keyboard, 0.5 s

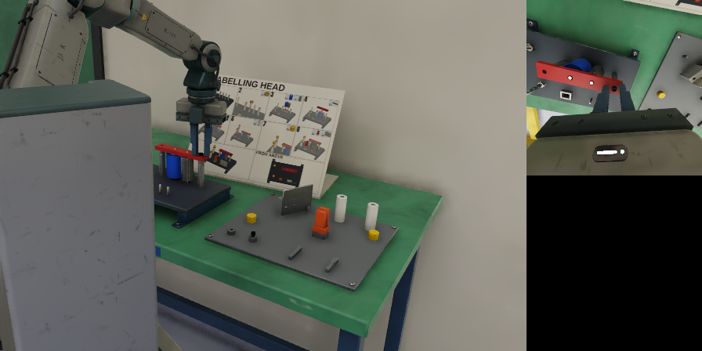R -132 369 1113, 0 100 0, 98 0 -18, 18. Base. Camera 497, 2 36 93, 100 -5 0

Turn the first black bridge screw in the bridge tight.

> q55
